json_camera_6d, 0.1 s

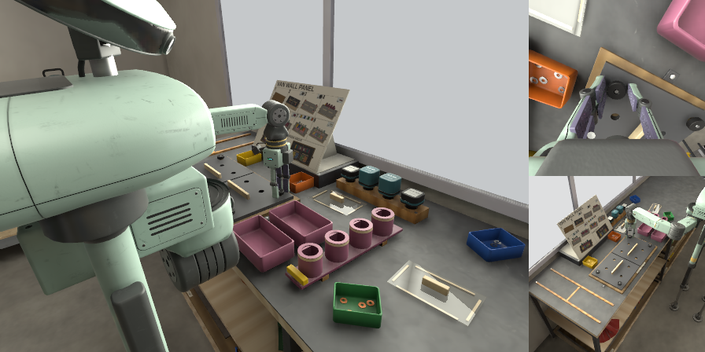R 47 43 1010, 7 91 42, -51 39 -77, 37. Base. Camera 514, -7 -91 -42
{"arm": {"position": [0.047, 0.043, 1.010], "rotation": [0.859, 0.158, -0.487, -0.507, 0.394, -0.766], "gripper": 0.037}, "base": [0.000, 0.000, 0.000]}

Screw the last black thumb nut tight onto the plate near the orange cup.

{"arm": {"position": [0.047, 0.043, 1.011], "rotation": [0.885, 0.137, -0.444, -0.460, 0.402, -0.792], "gripper": 0.037}, "base": [0.000, 0.000, 0.000]}
